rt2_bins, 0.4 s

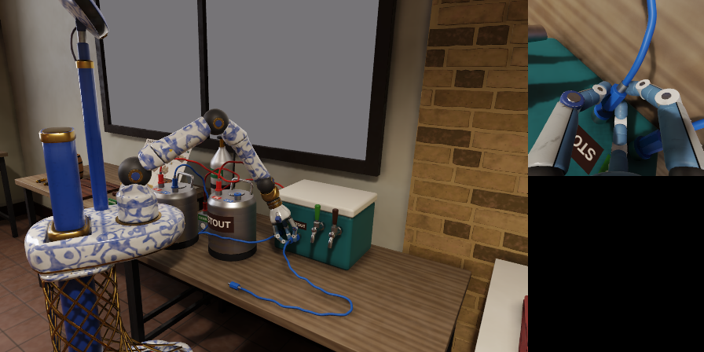R 633 -117 102, 32 -31 -89, -44 78 -43, 22, tips 0 -15 150, 17 11 147, -13 16 147. Base. Camera -65 -1329 752, 41 87 -26, 91 -42 1

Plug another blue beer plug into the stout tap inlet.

0 135 132 128 131 123 121 243 128 128 128 128 128 128 128 128 128 128 128 128
